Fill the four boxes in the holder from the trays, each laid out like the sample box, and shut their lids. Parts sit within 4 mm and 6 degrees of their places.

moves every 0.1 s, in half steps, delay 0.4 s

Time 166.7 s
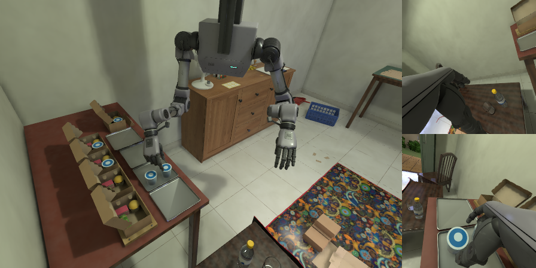C537 R463676426528596495499495400045t515506624i524587625m505544574r489540566l473538560e479649524 L595657420496598483525518595096t515512623i526395624m505394625r484394622l460398603e633641523

hold
R500516500
R503532500t500501500i500498500
R504534502502500499500t500504500i499494500
R501524502t500508500i499491500
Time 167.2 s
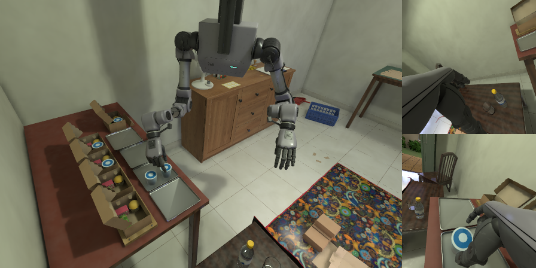C537 R464678426528596496499496400045t515506624i524587625m505544574r489540566l473538560e481649525 L595658420496598483525518595096t515512623i526395624m505394625r484394622l460398603e633641523

R497512500t500510500i499490500
Rt500510500i499495500
R500500500t500498500i500499500
Rt501501500i500495500m500500499r500500499l500500499
Ri500494499m500500497r500500497l500500497
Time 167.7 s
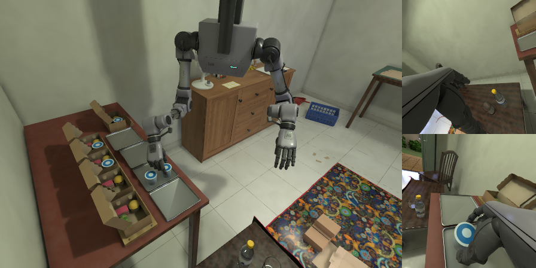C537 R465684426529596496500496400036t515511624i523580625m505544574r489540566l473538560e481649525 L595658420496598483525518595096t515512623i526395624m505394625r484394622l460398603e633641523

Rt501506499i500493499
Rt500507499m500500497r500500497l500500497
Rm500500497r500500497l500500498
Rm500500497l500501498
R500500500t501506500m500500497r500501498
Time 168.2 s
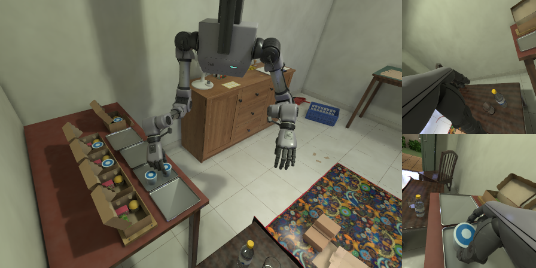C537 R465684426529596496499496400033t515512625i523576625m505544572r489540564l473538558e481649525 L595658420496598483525518595096t515512623i526395624m505394625r484394622l460398603e633641523

R500496500
R500474500
R497448497
R484426490
R466416481
